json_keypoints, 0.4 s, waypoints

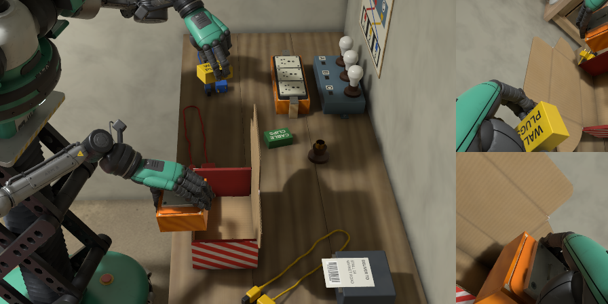R 479 -152 195, 33 -2 -94, 92 24 32, 96, tips 16 -6 125, 21 111 121, 4 102 125, -13 104 122, -28 100 105. L 469 145 334, 29 3 -96, -67 72 -18, 40, tips 15 -18 124, 23 -73 125, 6 -74 125, -10 -43 56, -22 -42 51. Base. Camera 816 -1034 1155, -20 73 -66, 97 26 0
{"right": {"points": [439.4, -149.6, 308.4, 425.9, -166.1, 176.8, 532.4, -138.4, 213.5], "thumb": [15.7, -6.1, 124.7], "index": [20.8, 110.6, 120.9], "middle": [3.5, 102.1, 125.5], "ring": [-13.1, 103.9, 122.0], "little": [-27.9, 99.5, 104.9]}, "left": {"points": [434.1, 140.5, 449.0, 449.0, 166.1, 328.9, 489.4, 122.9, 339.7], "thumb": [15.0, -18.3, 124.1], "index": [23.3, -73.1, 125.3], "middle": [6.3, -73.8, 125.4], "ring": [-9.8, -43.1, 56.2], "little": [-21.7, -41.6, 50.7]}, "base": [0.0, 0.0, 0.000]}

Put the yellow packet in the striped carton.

{"right": {"points": [443.6, -156.1, 305.0, 435.7, -170.1, 175.6, 529.7, -145.9, 207.6], "thumb": [12.8, 30.9, 125.7], "index": [21.5, 94.0, 125.9], "middle": [4.6, 86.4, 125.1], "ring": [-13.1, 97.9, 123.0], "little": [-27.9, 97.5, 105.9]}, "left": {"points": [438.9, 132.7, 447.1, 458.1, 153.7, 328.4, 488.5, 121.1, 336.2], "thumb": [15.7, -30.2, 122.2], "index": [22.7, -67.4, 124.6], "middle": [7.0, -69.5, 124.2], "ring": [-9.9, -43.3, 56.1], "little": [-21.2, -41.2, 51.6]}, "base": [7.2, -73.3, 0.029]}
